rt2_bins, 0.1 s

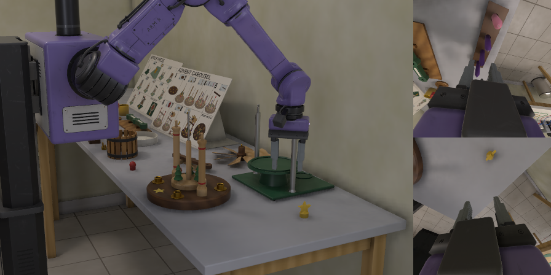R 499 -360 172, 0 0 -100, 79 -62 0, 52. L 268 741 103, -1 17 -99, -100 -3 0, 36. Base. Camera -245 -1464 591, 41 87 -26, 90 -43 0

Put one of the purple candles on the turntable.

0 128 128 128 128 128 128 115 128 129 122 128 128 128 159 128 128 128
